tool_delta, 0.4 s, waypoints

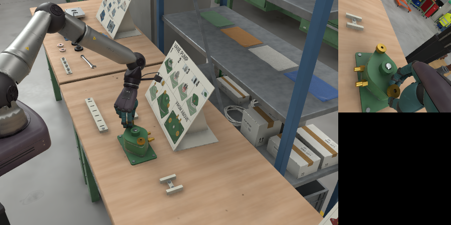R -145 846 1100, 0 100 -1, -31 -1 -95, 20, tips 10 29 123, 24 63 125, 7 66 125, -10 43 56, -22 42 51. Base. Camera 927, 0 59 81, 100 -1 0

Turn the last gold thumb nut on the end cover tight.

R498500501500500503485t511534486i497484494m498480491r500500500l500500500 B500500501
